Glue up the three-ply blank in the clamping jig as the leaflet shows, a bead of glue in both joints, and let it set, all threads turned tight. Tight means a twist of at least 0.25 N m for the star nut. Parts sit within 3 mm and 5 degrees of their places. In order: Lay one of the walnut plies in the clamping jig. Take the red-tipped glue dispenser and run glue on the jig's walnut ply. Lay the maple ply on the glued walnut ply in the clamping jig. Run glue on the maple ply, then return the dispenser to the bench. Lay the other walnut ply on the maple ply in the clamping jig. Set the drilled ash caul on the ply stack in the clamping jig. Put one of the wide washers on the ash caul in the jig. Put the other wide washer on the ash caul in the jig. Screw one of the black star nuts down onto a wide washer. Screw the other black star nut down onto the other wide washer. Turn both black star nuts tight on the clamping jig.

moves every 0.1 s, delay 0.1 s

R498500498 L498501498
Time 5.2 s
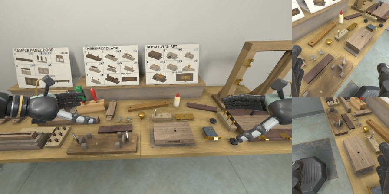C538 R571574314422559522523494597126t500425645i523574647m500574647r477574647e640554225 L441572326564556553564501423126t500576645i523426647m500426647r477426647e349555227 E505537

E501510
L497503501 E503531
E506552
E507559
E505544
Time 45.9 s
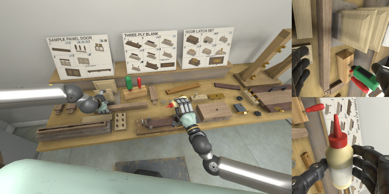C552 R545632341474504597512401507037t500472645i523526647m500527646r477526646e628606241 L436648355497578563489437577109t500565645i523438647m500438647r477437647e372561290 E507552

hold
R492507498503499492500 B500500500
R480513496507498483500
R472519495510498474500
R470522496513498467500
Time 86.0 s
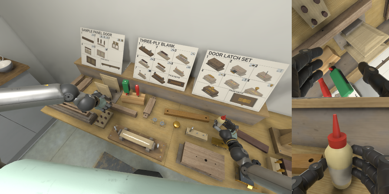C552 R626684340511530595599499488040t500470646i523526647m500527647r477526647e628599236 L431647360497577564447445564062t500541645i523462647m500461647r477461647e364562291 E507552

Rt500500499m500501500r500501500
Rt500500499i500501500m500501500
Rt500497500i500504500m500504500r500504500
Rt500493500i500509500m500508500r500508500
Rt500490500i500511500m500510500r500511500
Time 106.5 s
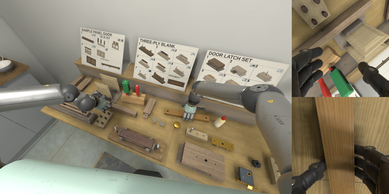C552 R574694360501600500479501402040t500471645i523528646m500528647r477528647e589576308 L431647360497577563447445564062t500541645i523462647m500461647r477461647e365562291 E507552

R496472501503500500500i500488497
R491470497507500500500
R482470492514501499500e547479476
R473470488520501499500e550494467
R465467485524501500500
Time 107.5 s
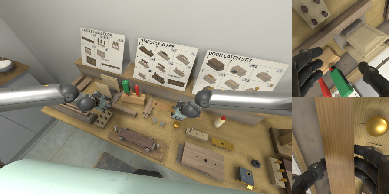C552 R544658347495583555472552419039t500471645i523528646m500528647r477528647e614566295 L431647360497577564447445564062t500541645i523462647m500461647r477461647e365562291 E507552

R441489476500501511500e485505512
R439497476493501509500e471505522
R438504478487500506500e460504526
R436507477480501503500e447495531
R439508479475502497500e435489531
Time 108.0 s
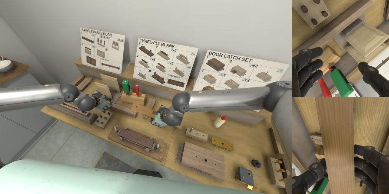C552 R512654333482586547463538415039t500471645i523528646m500528647r477528647e597570305 L431647360497577564447445564062t500541645i523462647m500461647r477461647e365562291 E507552

R441509480471502492500e422480527
R451510484472502489500e424471519
R463509489477502488500e434470510
R479507495485501491500e458479503
R492504499e487489501
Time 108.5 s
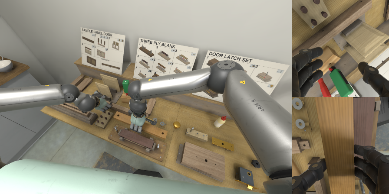C552 R488660322499600503463503407039t500471645i523528646m500528647r477528647e556562317 L432648360497577563447445564062t500541645i523462647m500461647r477461647e366562291 E507552

R499502501499500499500
hold
hold
R495502492
R491503482
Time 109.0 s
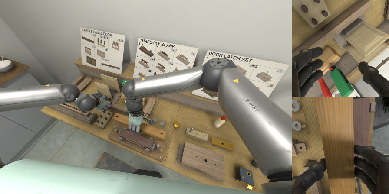C552 R486660322501600501462501407039t500471645i523528646m500528647r477528647e549559318 L432647360497577563447445564062t500541645i523462647m500461647r477461647e365562291 E507552

R490504477
R491505477500499499500
R494508485
R497510495
R498507500
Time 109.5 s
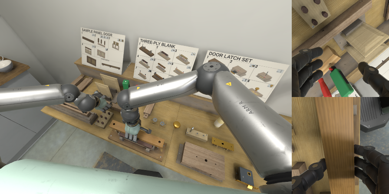C552 R483662311501600501463502407039t500471645i523528646m500528647r477528647e546562317 L432647360497577564447445564062t500541645i523462647m500461647r477461647e366562291 E507552

R498503501499500500500
hold
hold
hold
hold
R498504502
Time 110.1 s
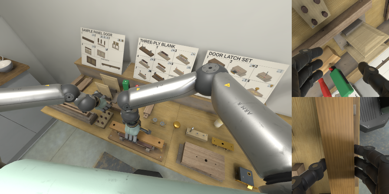C552 R483663311501600500463501407039t500471645i523528646m500528647r477528647e546563317 L432647360497577563447445564062t500541645i523462647m500461647r477461647e366562291 E507552

R499506502
R499507501
R499506501
R499506502
R499507502
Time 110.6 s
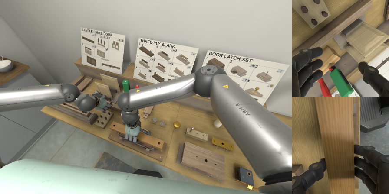C552 R483666311501600500463501407039t500471645i523528646m500528647r477528647e545565317 L432647360497577563447445564062t500541645i523462647m500461647r477461647e366562291 E507552

R499507501
R499507501
R499507501
R499507501
R499506502
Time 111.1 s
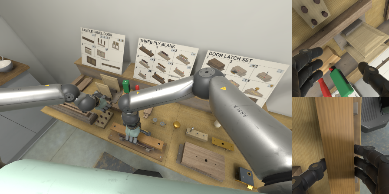C552 R483669311501600500463501407039t500471645i523528646m500528647r477528647e545567316 L432647360497577563447445564062t500541645i523462647m500461647r477461647e366562291 E507552

R499506502
R499506501
R499507501500500499500
R499507501
R499507501
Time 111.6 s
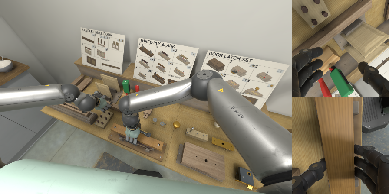C552 R483672311502600500463501407039t500471645i523528646m500528647r477528647e544568316 L432647360497577563447445564062t500541645i523462647m500461647r477461647e366562291 E507552

R499507502
R499506502
R499506501
R499506501
R499507501
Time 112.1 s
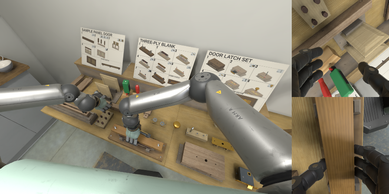C552 R483675311502600500463501407039t500471645i523528646m500528647r477528647e543570315 L432647360497577563447445564062t500541645i523462647m500461647r477461647e366562291 E507552

R499507501
R499501501
hold
L498503502
hold
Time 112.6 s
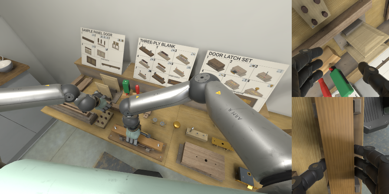C552 R483676311502600500463501407039t500471645i523528646m500528646r477528647e543571315 L432647360497577563447445564062t500541645i523462647m500461647r477461647e366562291 E507552

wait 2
Rt500519494i500489497m500489497r500489497
Rt500509498i500495499m500495499r500495499
Rt500499500i500500501m500500501r500500501
Ri500501500m500501500r500501500
hold
Rt500500499i500501499m500501499r500501499
Rt500499500i500502500m500502500r500502500
Rt500495500i500506500m500506500r500506500
Rt500492500i500506500m500506500r500506500
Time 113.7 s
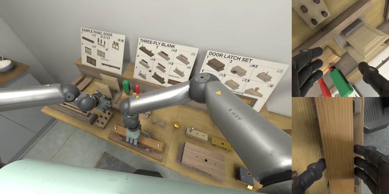C552 R483675311502600500463501407044t500468645i523530646m500530646r477530647e543571315 L432647360497577563447445564062t500541645i523462647m500461647r477461647e366562291 E507552

Rt500494500i500505500m500505500r500505500
Rt500497500
hold
hold
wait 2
R499494501
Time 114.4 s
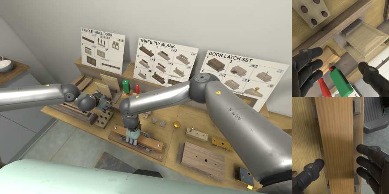C552 R483675311502600500463501407056t500462645i523536646m500536647r477536647e543571315 L432647360497577563447445564062t500541645i523462647m500461647r477461647e366562291 E507552

R499482502
R503474505502497502500
R509473508505492504500
R519475514510481505500
R531479521514469505500
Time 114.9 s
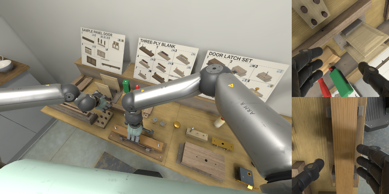C552 R486664313497600506472505404056t500462645i523536646m500536647r477536647e549564317 L432647360497577564447445564062t500541645i523462647m500461647r477461647e366562291 E507552

R536488524515460502500
R536498524514457497500e549476496
R534509523511456492500e536479495
R533518524508454488500e529486495
R532525524504454486500e523492495
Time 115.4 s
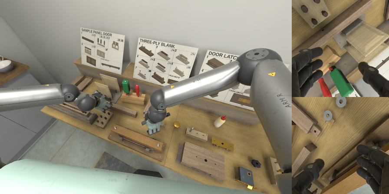C552 R505661325488596524547527416056t500462645i523536646m500536647r477536647e571552317 L432647360497577564447445564062t500541645i523462647m500461647r477461647e365562291 E507552

R533530525500455485500e516494496
R535533526495457486500e517505497
R535535527489460487500e518521495
R529532522487469490500e517530494
R521526516488479494500e510527495
